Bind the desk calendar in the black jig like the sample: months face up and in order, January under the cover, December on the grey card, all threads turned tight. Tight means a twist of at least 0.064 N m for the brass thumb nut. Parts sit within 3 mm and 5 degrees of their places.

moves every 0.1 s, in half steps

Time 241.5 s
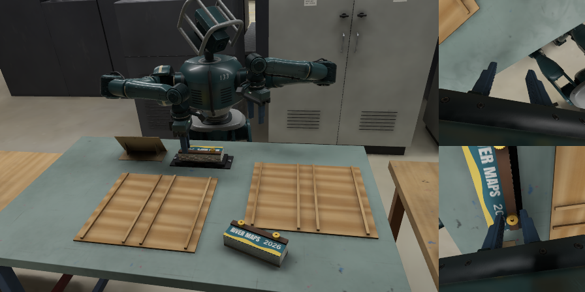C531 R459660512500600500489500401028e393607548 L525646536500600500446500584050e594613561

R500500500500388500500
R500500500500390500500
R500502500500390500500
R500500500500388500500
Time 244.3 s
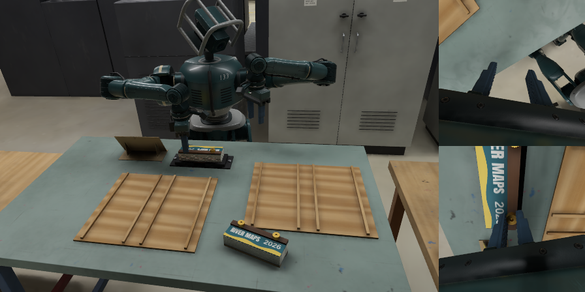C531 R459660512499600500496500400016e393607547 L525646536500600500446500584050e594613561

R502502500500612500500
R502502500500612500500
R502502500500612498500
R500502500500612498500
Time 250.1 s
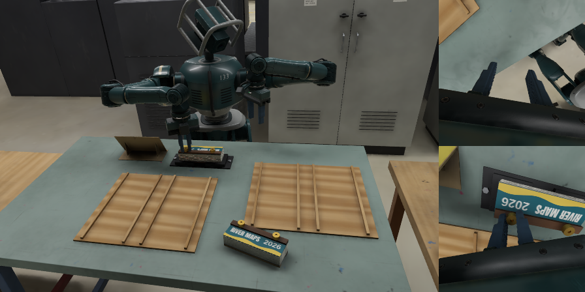C531 R459661512499600500599501517016e393614545 L525646536500600500446500584050e594613561

R500500500502606500500
R500500500502608498500e501484504
R500500500500610498500
R500500502500608500500
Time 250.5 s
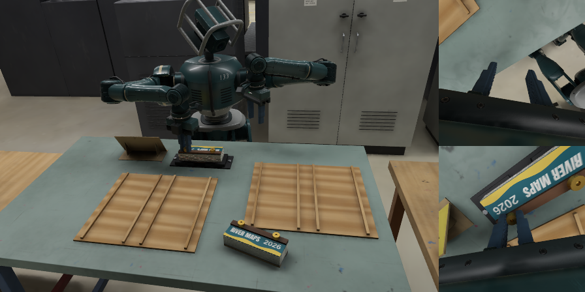C531 R459661512499600500580500440016e393611546 L525646536500600500446500584050e594613561

R500500500500606500500
R500500500500610498500
R500500500500608498500e501482506
R500500500500608498500
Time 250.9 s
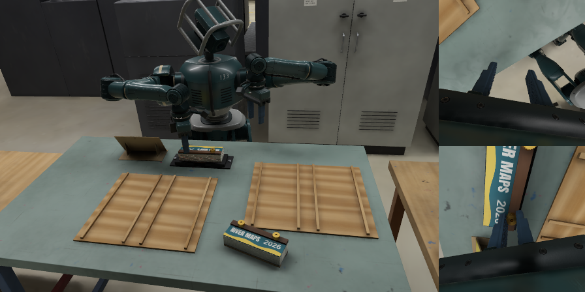C531 R459661512499600500513500401016e393608547 L525646536500600500446500584050e594613561

R500500500500608498500
R500500500502608500500
R500500500502608500500e506478507
R502500500500608500500
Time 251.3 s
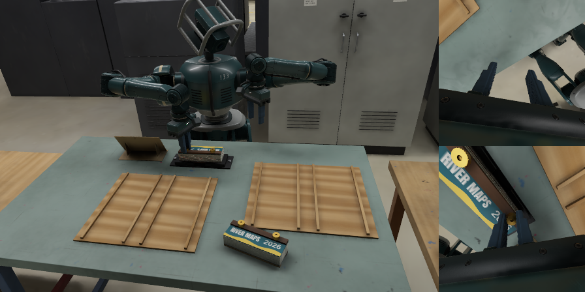C531 R459661512500600500445500417016e394604548 L525646536500600500446500584050e594613561

R500500502500608500500
R500500500500606498500
R500500500500606500500
R500502500500608500500e508476508
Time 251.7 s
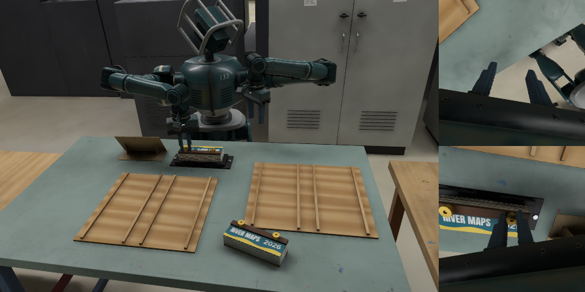C531 R459661512500600500400500493016e395600550 L525646536500600500446500584050e594613561

R500502500500608500500
R500502500500608500500
R500502500500606498500
R500502500500594500500
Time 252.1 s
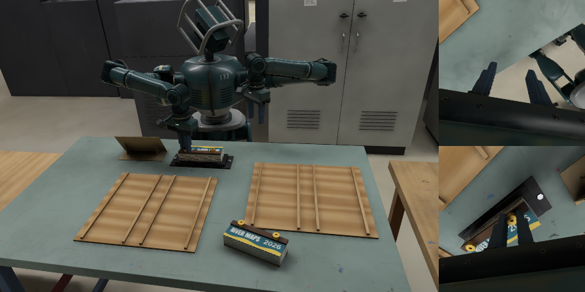C531 R459661512500600500426500567016e396595552 L525646536500600500446500584050e594613561

R500502500500578500500e510478510
R500502500500564500500
R500502500500552500500
R500502500502542500500
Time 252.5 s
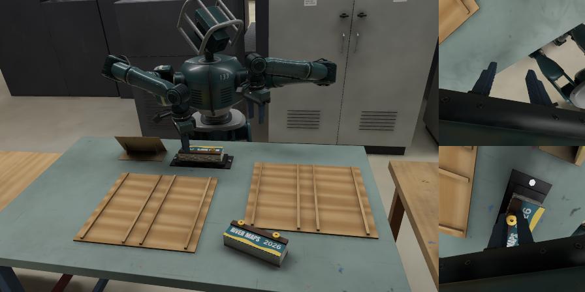C531 R459661512499600500467500594016e398592553 L525646536500600500446500584050e594613561

R500502500500534500500
R500502502500530500500
R500502502500524500500
R500502500500514500500
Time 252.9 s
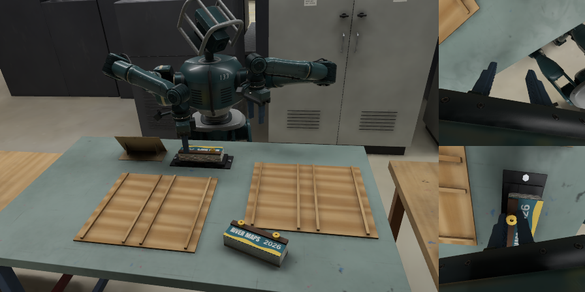C531 R459661512499600500488500599016e399590554 L525646536500600500446500584050e594613561

R500502500500506500500
hold
hold
R500500500502502500514
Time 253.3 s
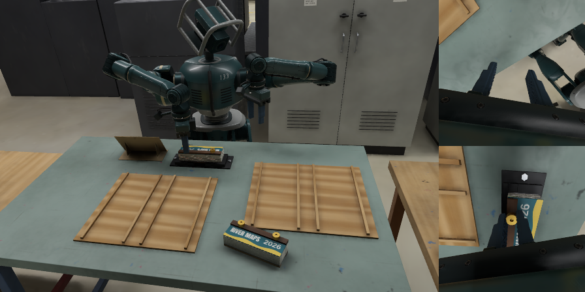C531 R459661512499600500490500600016e399590554 L525646536500600500446500584050e594613561

hold
R500500500500500500500
hold
R500490500
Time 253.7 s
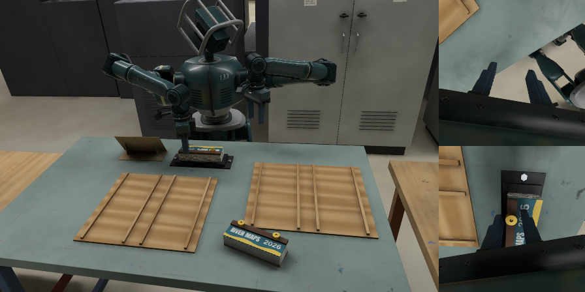C531 R459661512499600500491500600030e399590554 L525646536500600500446500584050e594613561

R498474500
R489452507
R475432518
R459422528500500500520
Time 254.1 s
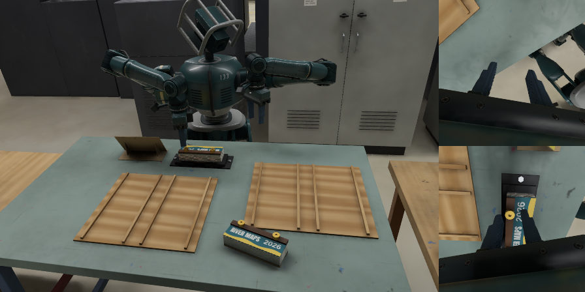C531 R457651514500600500491500600030e397587558 L525646536500600500446500584050e594613561

R447418537
R438434543
R429462547
R429482547
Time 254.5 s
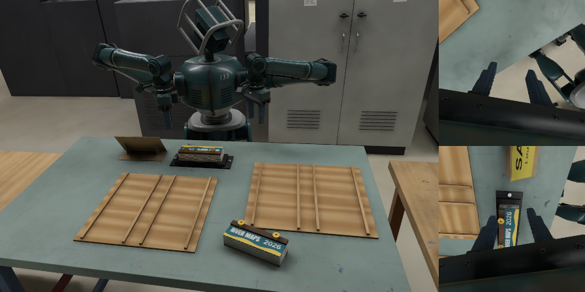C531 R444638523500600500491500600050e384584569 L526646536500600500446500584050e594613561

R440496541
R452500532e459508538
R461500525
R471500519
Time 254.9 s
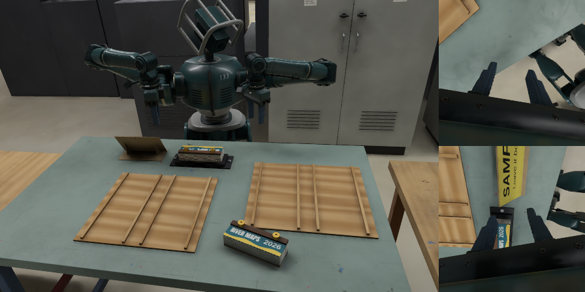C531 R432637530500600500491500600050e374587577 L525646536500600500446500584050e594613561

R488502509
hold
R500500500
hold
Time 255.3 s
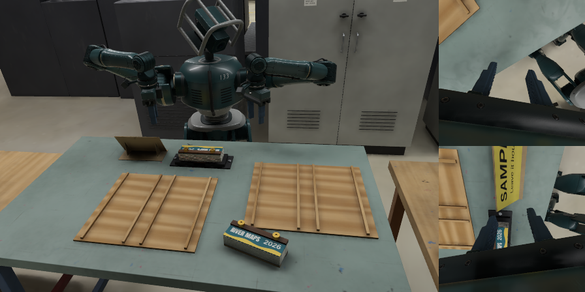C531 R431637531500600500491500600050e373587578 L525646536500600500446500584050e594613561

hold
hold
hold
hold
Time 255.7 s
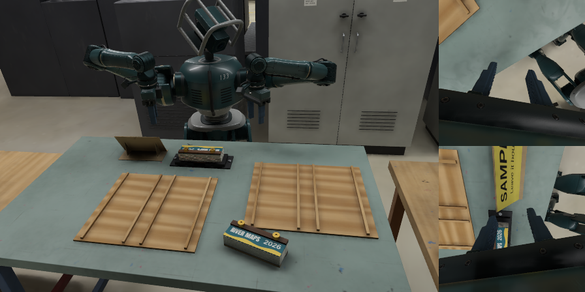C531 R431637531500600500491500600050e373587579 L525646536500600500446500584050e594613561

hold
hold
hold
hold
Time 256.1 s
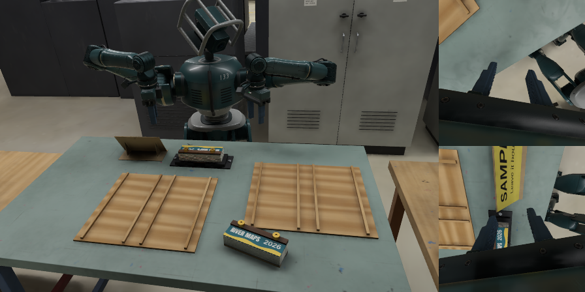C531 R431637531500600500491500600050e373587579 L525646536500600500446500584050e594613561

done
